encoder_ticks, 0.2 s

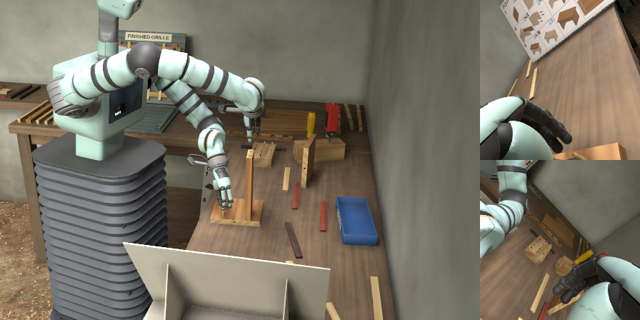R joints 125 33 -127 69 -7 63 73, 538 17 283, -2 12 -99, -17 98 12, 45, tips 13 10 104, 18 68 106, 4 67 105. L joints 45 19 -49 101 47 -83 52, 470 -46 60, 6 -5 -100, -76 64 -8, 18, tips 13 -24 105, 18 -54 106, 3 -55 105. Torso joints 240. Base. Camera 1110 -1415 893, -36 84 -41, 92 40 2
3476,2427,598,2834,1972,2768,2881,45,13,10,104,18,68,106,4,67,105,2561,2260,1493,3203,2581,1105,2636,18,13,-24,105,18,-54,106,3,-55,105,240,0,0,2048

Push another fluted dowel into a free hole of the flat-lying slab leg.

3476,2426,598,2833,1972,2768,2881,44,13,10,104,18,68,106,4,68,105,2583,2248,1499,3174,2592,1108,2629,18,12,-24,105,18,-54,106,3,-55,105,240,0,0,2048
